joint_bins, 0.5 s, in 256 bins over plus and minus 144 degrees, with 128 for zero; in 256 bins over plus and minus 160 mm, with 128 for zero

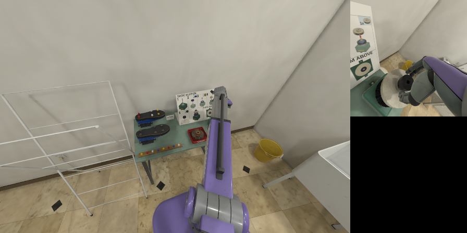R joints 35 94 171 -28 -71 52, 609 -478 239, -1 1 -100, 12 -99 -1, 50, tips 15 15 122, 24 80 123, 6 80 123, -9 31 78, -18 32 69. Torso joints 697. Base. Camera 33 143 881, 67 -23 -70, -33 -95 0

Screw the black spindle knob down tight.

137 128 131 167 132 59 138 128 128 128 128 128 128 128 128 128 128 128 128 128 129 128 128 128 128 128
